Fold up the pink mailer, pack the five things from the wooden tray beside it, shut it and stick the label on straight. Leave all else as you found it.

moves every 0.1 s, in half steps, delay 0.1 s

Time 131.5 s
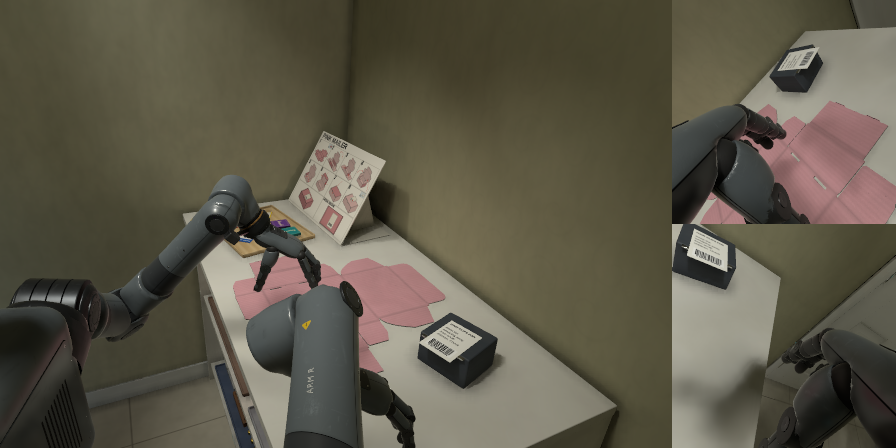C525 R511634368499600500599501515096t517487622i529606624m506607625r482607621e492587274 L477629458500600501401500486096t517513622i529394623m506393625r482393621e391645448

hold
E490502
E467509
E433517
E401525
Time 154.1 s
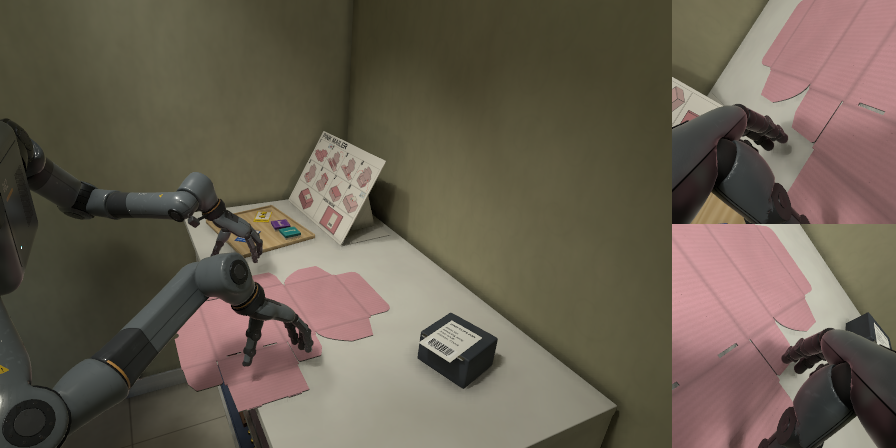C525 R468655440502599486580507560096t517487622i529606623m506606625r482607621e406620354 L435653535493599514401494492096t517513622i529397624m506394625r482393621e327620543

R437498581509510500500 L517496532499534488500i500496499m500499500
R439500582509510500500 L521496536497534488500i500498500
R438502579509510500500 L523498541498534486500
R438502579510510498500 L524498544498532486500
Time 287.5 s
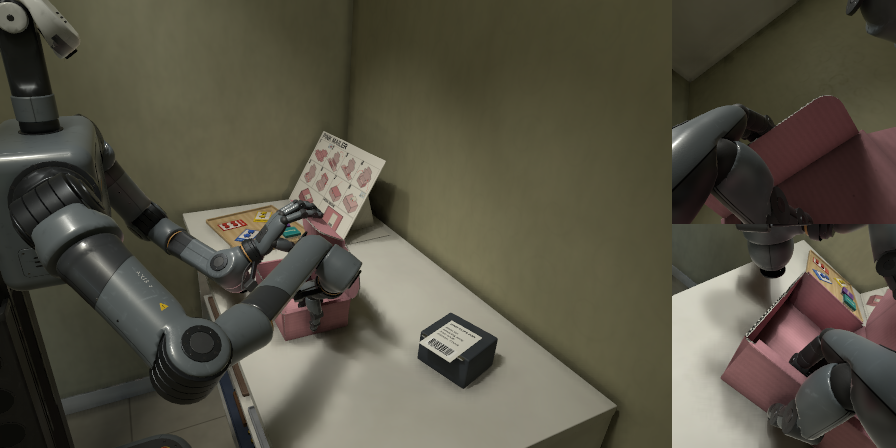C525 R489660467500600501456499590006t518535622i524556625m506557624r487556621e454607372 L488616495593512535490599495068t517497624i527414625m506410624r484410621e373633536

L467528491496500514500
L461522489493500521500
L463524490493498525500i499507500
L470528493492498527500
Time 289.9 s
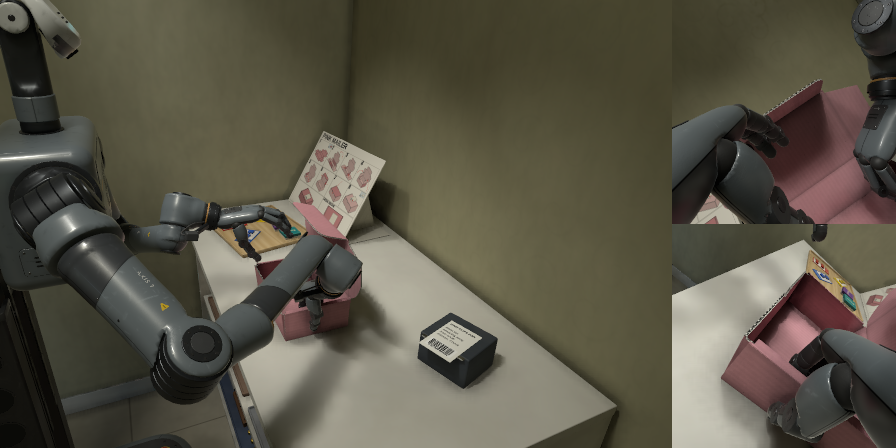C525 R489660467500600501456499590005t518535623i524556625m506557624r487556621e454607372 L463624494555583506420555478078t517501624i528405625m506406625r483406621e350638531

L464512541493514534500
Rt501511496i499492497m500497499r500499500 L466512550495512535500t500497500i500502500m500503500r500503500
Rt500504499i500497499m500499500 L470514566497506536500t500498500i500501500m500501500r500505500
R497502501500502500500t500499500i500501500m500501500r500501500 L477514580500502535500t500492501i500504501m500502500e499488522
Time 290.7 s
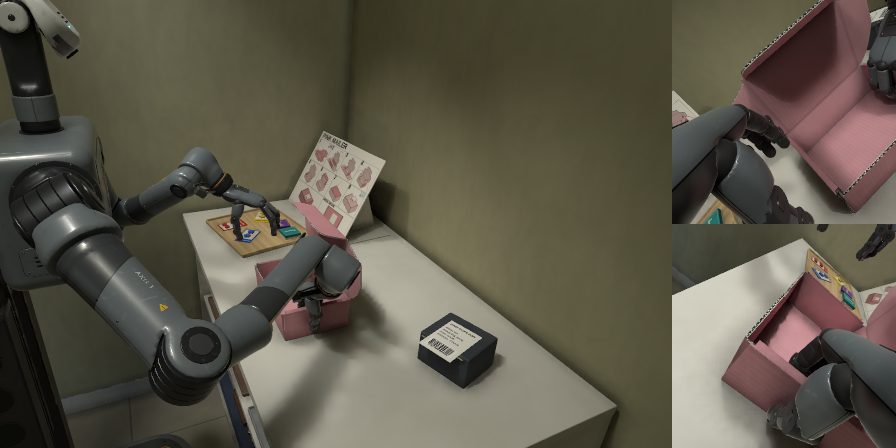C525 R488661467500600501457499590010t517533623i525559625m506559624r486559622e453607372 L450631526511599499402511482069t517494624i528410625m506408625r484410621e346631544

R497502501t500488500i501512499m500510500r499507499 L500520607502490519500t500494500i500503500m500504500
R497502501500502500500t500491500r499508499 L512522604503488512500t500501500i500502500m500502500
R497500501t500496501i501506500r499507500 L524526601501486507500
L531528600501482503500
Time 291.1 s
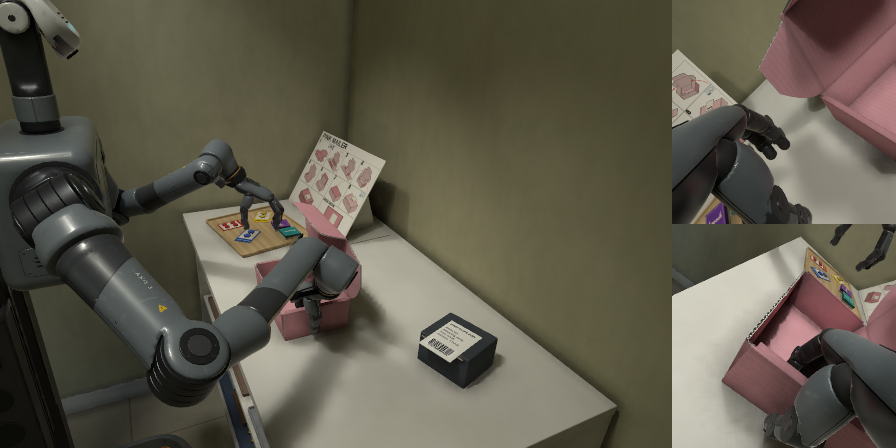C525 R488661467500600501459499591030t517523623i526570624m506568624r486568621e453607371 L452636550500600500404500474066t517494624i527411624m506411625r484411621e347628549

Rm500501500r500502500 L533528601502482501500
Rt500501500i500499500 L536528600503482499500
L536530600501482498500
L537530598501484498500
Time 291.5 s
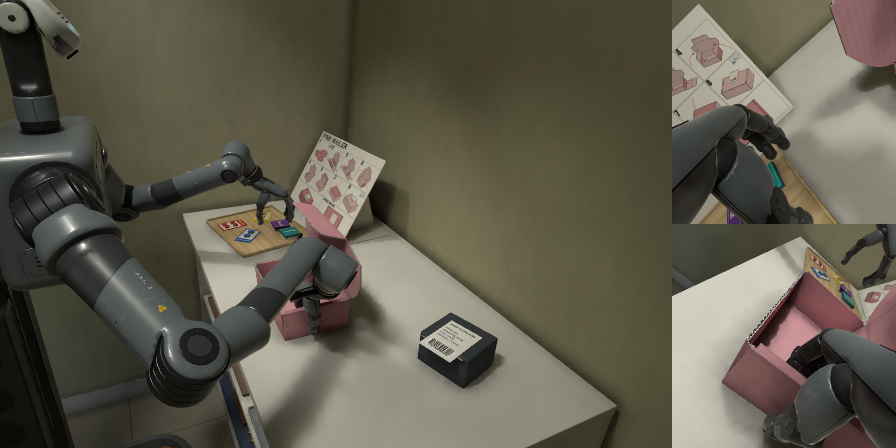C525 R488661467500600501459499591029t517524624i526570625m506569624r485570621e453607371 L459642572500600499408499461068t517496623i527411624m506411625r484411621e353625552

L537530598503484499500
L533528592503484499500
L521516556
L508504517503496497500
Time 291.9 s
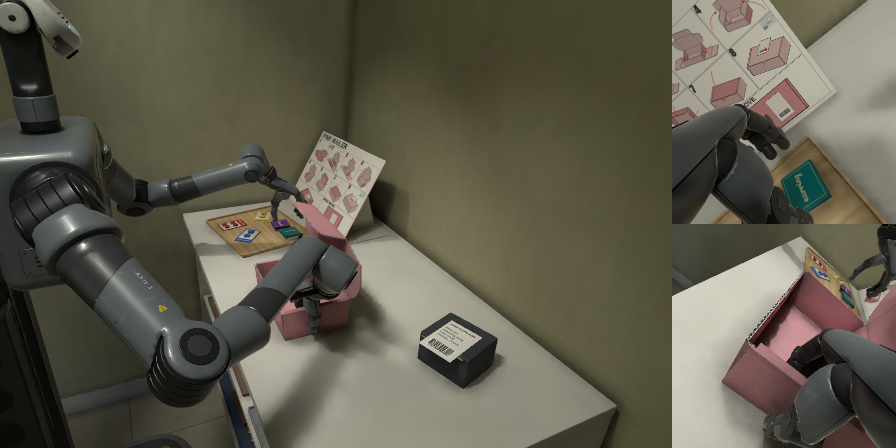C525 R488661467500600501459499591029t517524624i526570625m506569624r485570621e453607371 L466647590500600499412499452068t517496623i527411624m506411625r484411621e361623555

L500500500
hold
L501500498500500500500
hold
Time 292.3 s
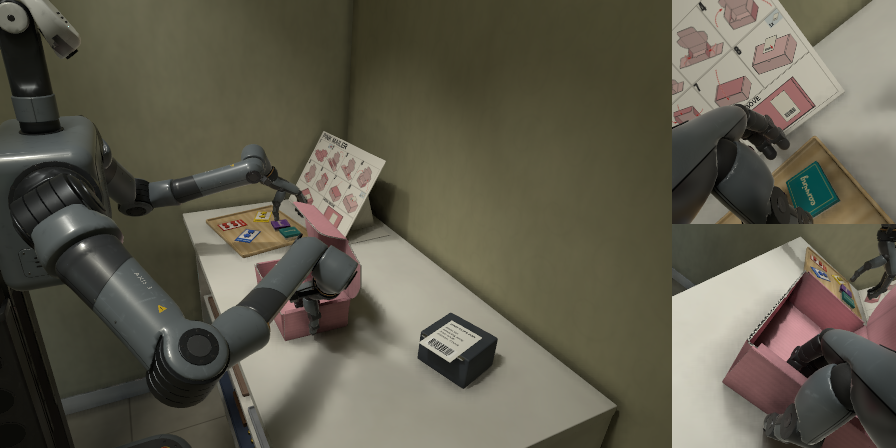C525 R488661467500600501459499591029t517524624i526570625m506569624r485570621e453607371 L466647590500600500413501451068t517496623i527411624m506411625r484411621e360623554

hold
R497500497
hold
hold
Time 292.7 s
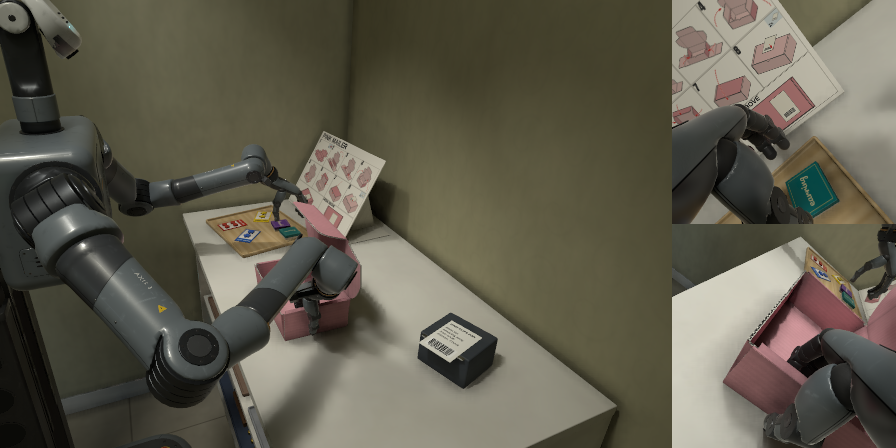C525 R487661467500600501459499591029t517524624i526570625m506569624r485570621e453607371 L466647590500600500413500451068t517496623i527411624m506411625r484411621e360623554

hold
R495456498 L502540501500494500500
R489410495 L504574502500488500500
R486394496 L500572500500488500500
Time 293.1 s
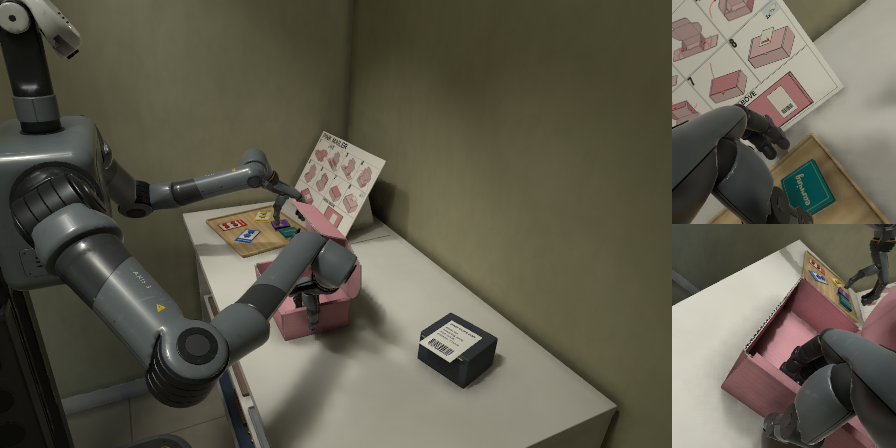C525 R486651466501600501459499591029t517524624i526569625m506569624r485570621e454604369 L466655590500600500415500447068t517496623i527411624m506411625r484411621e361625552

R486402496 L500552500500490500500
R493440497 L500528500
R498482499
R500498500 L500502500
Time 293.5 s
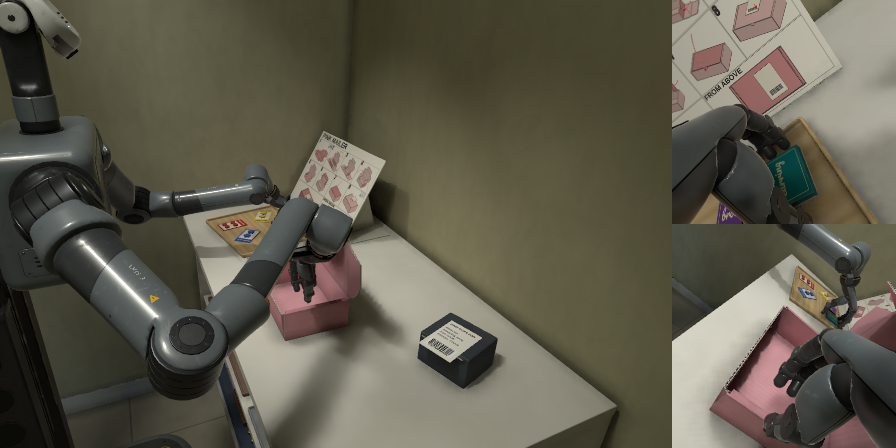C525 R485638465501600501459500591029t517524624i526569625m506569624r485570621e455599367 L466662590500600500417500444068t517496623i527411624m506411624r484411621e361627550

Lt500497500i500504500m500503500r500503500
Lt500491500i499509500m500508500r501509500
Lt500488500i499513500m500512500r501512500
Lt500489500i499506500m500512500r501511500
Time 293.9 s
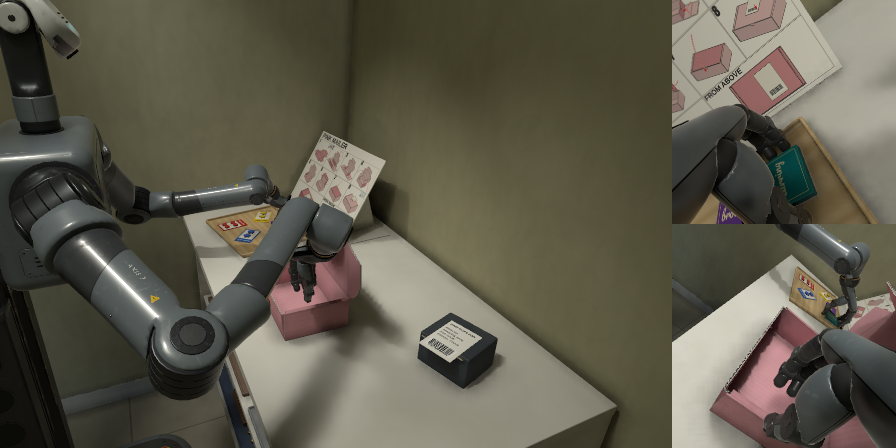C525 R485638465500600501459499591029t517524624i526569625m506569624r485570621e455599367 L466662590500600500417500444055t517490624i527419624m506417624r484418621e361627550

Lt500496500i500505500m500505500r500505500
Li500501500m500499500r500501500
Lt500491500i500504500m500500499
Lt501484498i500507499m500502499r500501500
Lt501483498i499508499m500504499
Lt501483498i499509499m500505500r500502500
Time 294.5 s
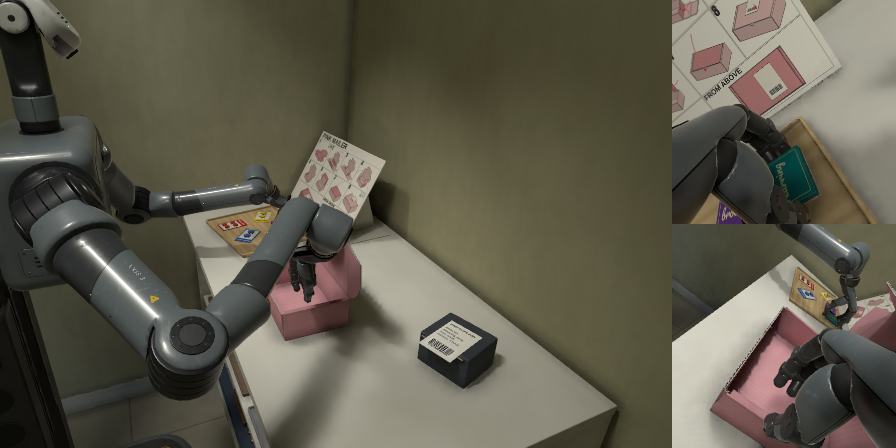C525 R485638465500600501459499591029t517524624i526569625m506569624r485570621e455599367 L466662590500600500417500444050t517488624i526422625m506420624r485421621e361627550

Li499510499m500506500
hold
L499498502r500503499
L499478502
L500454500
L501442498
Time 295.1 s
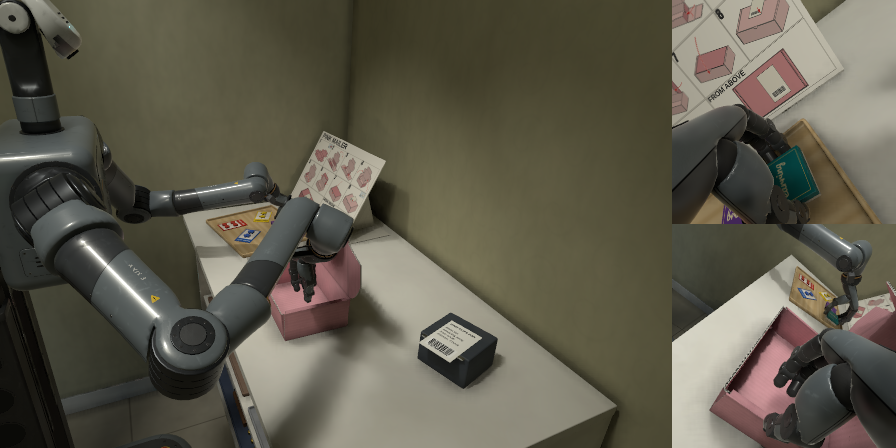C525 R485638465500600501459499591029t517524624i526569625m506569624r485570621e455599367 L466657590500600500417500444049t517488624i526422625m506421625r485421621e361626551

L501446498
L500466500
hold
hold
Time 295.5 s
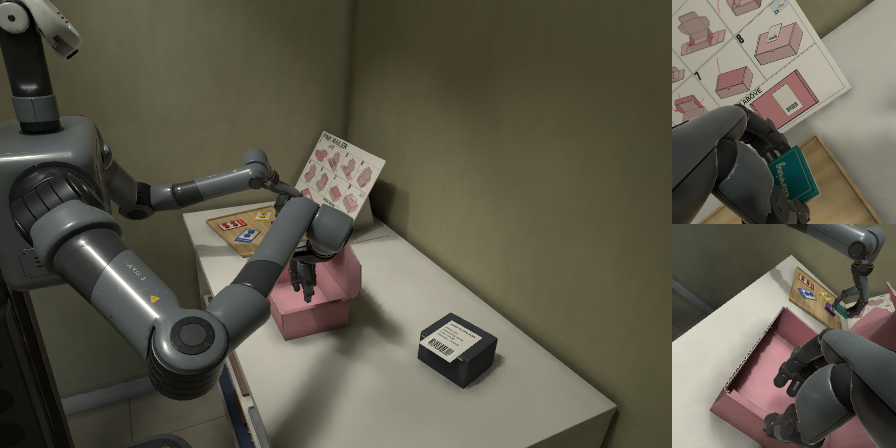C525 R485638465500600501459499591029t517524624i526569625m506569624r485570621e455599367 L466650590500600500417500444049t517488624i526422625m506421625r485421621e362625552

hold
hold
hold
L498498499
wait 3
R514494456512508503500t500495500i500505500m500505501r500505500 L487490457500502500500
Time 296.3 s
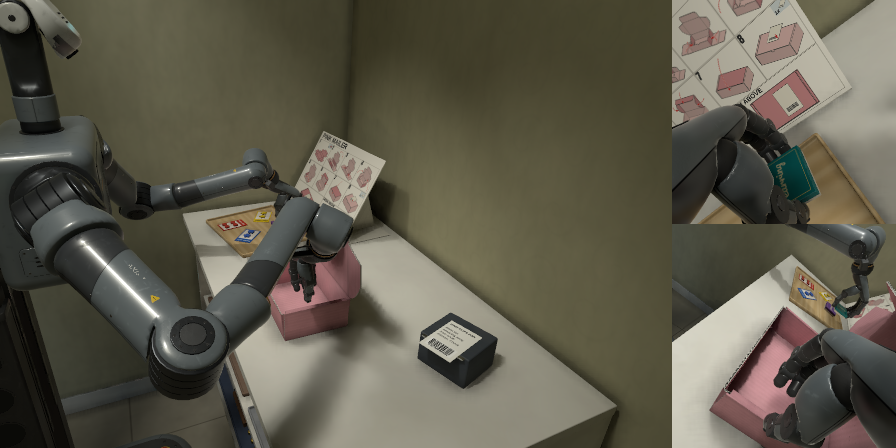C525 R485638465500600501459499591029t517524624i526569625m506569624r485570621e455599367 L466650590500600500417500444049t517488624i526422625m506421625r485421621e362625552

R528488409521516507500t500489500i501510500m500511501r499511500 L474480413500506500500
R532486387524518509500m500510500r499510500 L467470393500508500500
R531488393525518507500 L466470392500510500500
R528490423524512500500 L468476397500510500500
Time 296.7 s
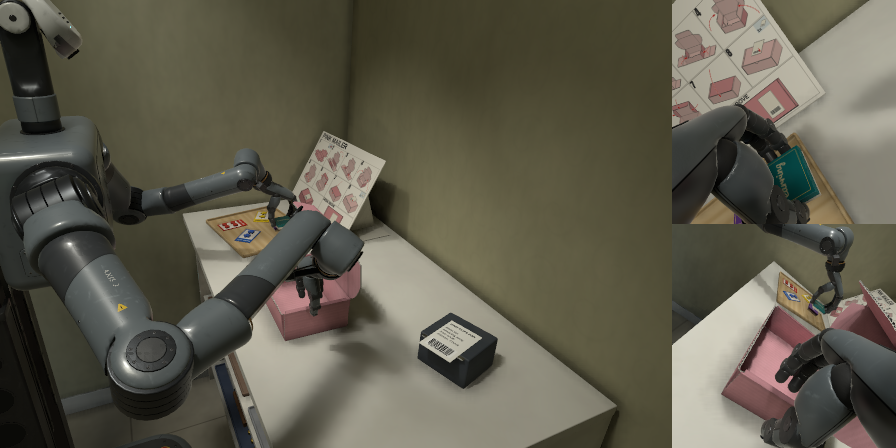C525 R490635447496599516469483594048t517515624i526578625m506579625r485579621e442596351 L461645572501600501415501448049t517488624i526422625m506421625r485421621e354629548

R527490455521506492500i500501500 L470478401499508502500
R518492484517498481500 L474478398497508501500
R513496501515492472500 L480480394497508501500e496510485
R512496512512490468500 L500484393499508502500
